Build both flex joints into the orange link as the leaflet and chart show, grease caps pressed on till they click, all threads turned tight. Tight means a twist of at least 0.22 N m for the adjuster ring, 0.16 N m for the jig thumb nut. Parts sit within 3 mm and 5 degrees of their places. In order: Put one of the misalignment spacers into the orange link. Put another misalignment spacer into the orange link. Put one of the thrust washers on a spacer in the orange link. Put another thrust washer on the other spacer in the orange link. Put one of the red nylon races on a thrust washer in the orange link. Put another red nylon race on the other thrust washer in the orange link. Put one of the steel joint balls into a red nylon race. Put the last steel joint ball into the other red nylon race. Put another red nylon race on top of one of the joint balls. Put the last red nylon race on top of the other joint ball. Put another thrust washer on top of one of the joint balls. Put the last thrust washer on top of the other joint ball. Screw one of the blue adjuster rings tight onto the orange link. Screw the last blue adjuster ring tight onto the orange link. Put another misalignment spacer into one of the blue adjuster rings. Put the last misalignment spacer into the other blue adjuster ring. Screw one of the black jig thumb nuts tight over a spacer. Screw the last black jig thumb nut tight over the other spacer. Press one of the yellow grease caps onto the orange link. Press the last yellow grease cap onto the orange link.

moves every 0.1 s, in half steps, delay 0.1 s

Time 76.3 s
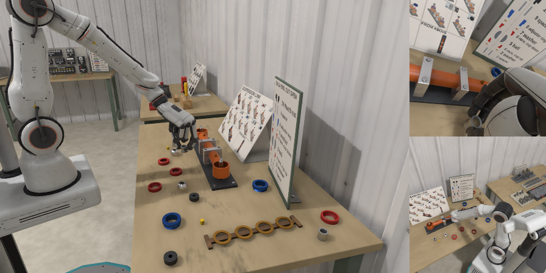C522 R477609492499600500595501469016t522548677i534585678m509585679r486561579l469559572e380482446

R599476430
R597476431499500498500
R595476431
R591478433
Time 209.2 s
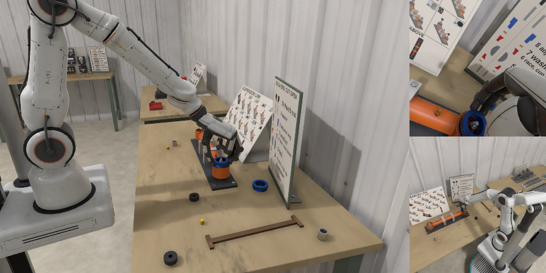C522 R512612467500600500600500499049t522530677i534600678m509601678r486560579l469560572e408483424

R499502498500548500500
R499502496498564501500
R499502496498570501500
R499502496498572501500
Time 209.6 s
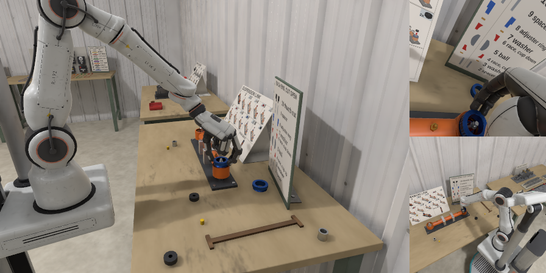C522 R512612467500600501590500457049t522530677i534600678m509601678r486560579l469560572e412485430

R497500497498570501500
R497500497498568501500
R497500497498554501500
R497500497499536503500
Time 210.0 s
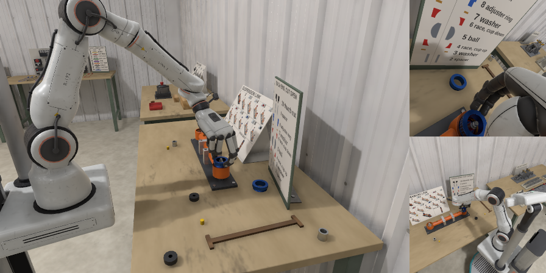C522 R512612467501600501562500422049t522530677i534600678m509601678r486560579l469560572e419489437

R497500497499518503500
hold
hold
Rt501512498i499495499m499494498r500501500
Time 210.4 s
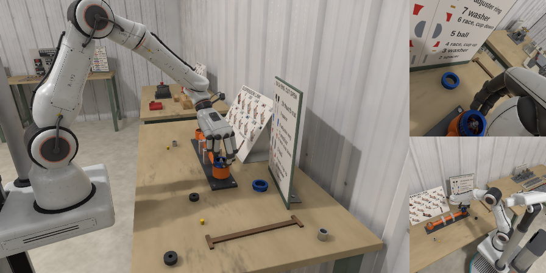C522 R512612467500600500552500415049t522530677i534600678m509601678r486560579l469560572e422491440

R497500497t500504500i500498500m500498500
Rt500499500i500501500m500501500r500499500
Ri500501500m500501500r500499500
Rt499498500i500502500m500502500
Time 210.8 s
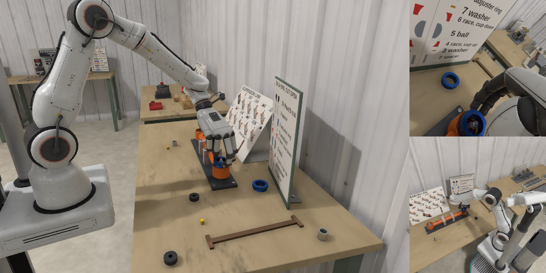C522 R512612467500600500553500415052t523529677i534601678m509603678r486560580l469560572e422491440

R499500496t499498500i500502500m500502500
R506498487t499495500i500506500m500506500r500500502l500499502
R517496481t499493500i500508500m500508500r500499502
R542498486t499495500m500506500r500498508l501497507
